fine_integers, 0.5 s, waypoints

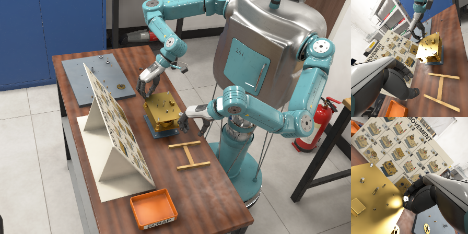R 517 -172 970, 5 -1 -100, 97 -23 5, 7, tips 12 36 124, 23 60 126, 6 54 124. L 558 123 1031, -1 0 -100, -42 91 0, 33, tips 16 -23 124, 21 -71 126, 4 -71 126. Base. Camera 1267 647 1892, -55 -48 -68, -73 67 12
51728,-17195,96970,24377,19202,502,662,1240,3563,12352,2348,6009,12581,618,5443,12415,55845,12300,103073,6699,-30641,-16,3334,1558,-2273,12444,2086,-7102,12568,422,-7111,12551,0,0,0

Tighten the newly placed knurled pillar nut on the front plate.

51753,-16991,96974,25090,18234,464,1268,1257,3249,12374,2341,6405,12603,616,5795,12469,55860,12321,103077,6696,-30641,0,3386,1540,-2186,12458,2094,-7111,12586,423,-7129,12557,7,3,3
